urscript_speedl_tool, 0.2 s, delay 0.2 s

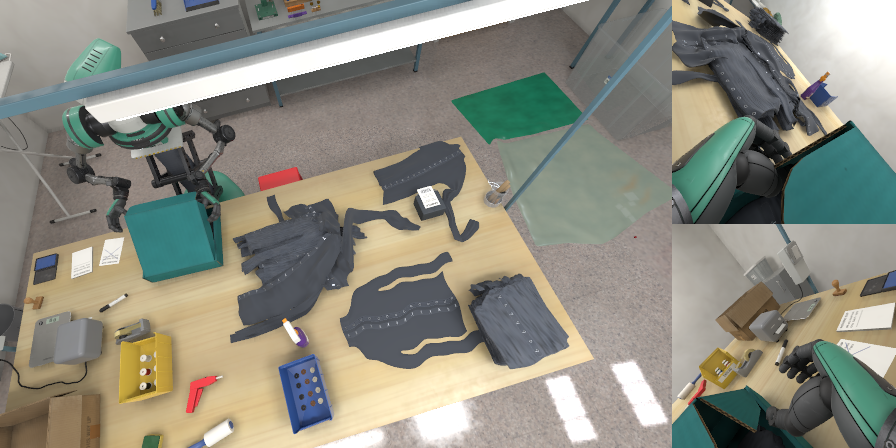R -1126 1275 653, 61 32 -73, -78 6 -62, 48, tips 15 16 124, 21 79 125, 4 80 125, -12 79 122, -27 82 109. L -731 1306 690, -20 27 -94, -98 -13 17, 1, tips 16 -41 122, 21 -56 124, 4 -58 124, -12 -60 121, -27 -61 109. Base. Camera 1450, -7 90 44, 100 8 0

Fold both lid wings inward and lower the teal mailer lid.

speedl(in_tool([0.069, -0.018, -0.018, 0.10, -0.37, -0.52]), a=5) # right
rq_move(118) # right
set_thumb([0.000, 0.000, 0.000]) # right
set_index([0.000, 0.000, 0.000]) # right
set_middle([0.000, 0.000, 0.000]) # right
set_ring([0.000, 0.000, 0.000]) # right
set_little([0.000, 0.000, 0.000]) # right
speedl(in_tool([0.000, 0.001, -0.002, 0.00, 0.00, 0.00]), a=5) # left
rq_move(255) # left
set_thumb([0.000, 0.000, 0.000]) # left
set_index([0.000, 0.000, 0.000]) # left
set_middle([0.000, 0.000, 0.000]) # left
set_ring([0.000, 0.000, 0.000]) # left
set_little([0.000, 0.000, 0.000]) # left
set_base([0.000, 0.000, 0.00])
